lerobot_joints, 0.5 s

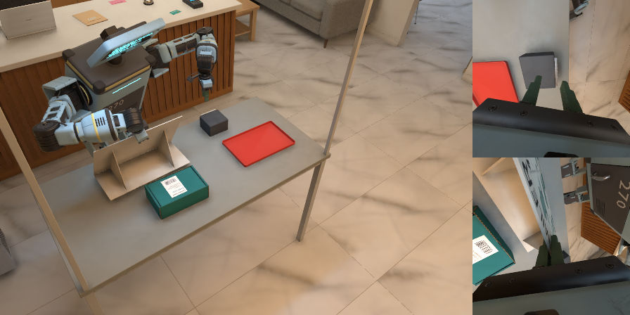R joints 132 46 -96 105 -45 87 -13, 403 -151 1086, -39 36 -85, -85 22 48, 3. L joints 136 76 -102 132 100 -93 -68, 358 332 1016, 0 0 -100, -83 55 -1, 38. Torso joints 430. Base. Camera 1468 -903 2178, -42 58 -70, 79 61 4
{"right_j1.pos": 131.5, "right_j2.pos": 46.1, "right_j3.pos": -95.9, "right_j4.pos": 104.6, "right_j5.pos": -45.2, "right_j6.pos": 87.3, "right_j7.pos": -13.0, "right_grip.pos": 2, "left_j1.pos": 136.1, "left_j2.pos": 76.2, "left_j3.pos": -101.7, "left_j4.pos": 131.9, "left_j5.pos": 100.3, "left_j6.pos": -93.4, "left_j7.pos": -68.1, "left_grip.pos": 35, "t1.pos": 430.1, "forward.pos": 0.0, "left.pos": 0.0, "turn_left.pos": 0.0}

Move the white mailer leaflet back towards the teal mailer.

{"right_j1.pos": 128.6, "right_j2.pos": 35.5, "right_j3.pos": -95.3, "right_j4.pos": 95.0, "right_j5.pos": -46.6, "right_j6.pos": 85.4, "right_j7.pos": -12.6, "right_grip.pos": 0, "left_j1.pos": 136.1, "left_j2.pos": 76.2, "left_j3.pos": -101.7, "left_j4.pos": 131.9, "left_j5.pos": 100.3, "left_j6.pos": -93.4, "left_j7.pos": -68.0, "left_grip.pos": 35, "t1.pos": 430.2, "forward.pos": -0.1, "left.pos": 0.0, "turn_left.pos": 0.0}
